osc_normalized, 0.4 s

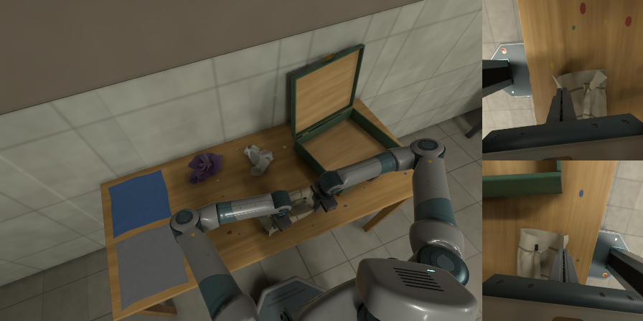R 445 -211 55, 1 0 -100, -100 0 -1, 2. L 443 -4 51, -1 0 -100, 100 8 -1, 2. Base. Camera 139 231 1168, 52 -16 -84, -36 -93 -4

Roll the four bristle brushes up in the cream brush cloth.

[0.216, -0.002, 0.156, 0.001, 0.003, -0.006, 0.95, 0.186, 0.001, 0.133, 0.000, 0.000, 0.000, 0.95, 0.000, 0.000, 0.000]
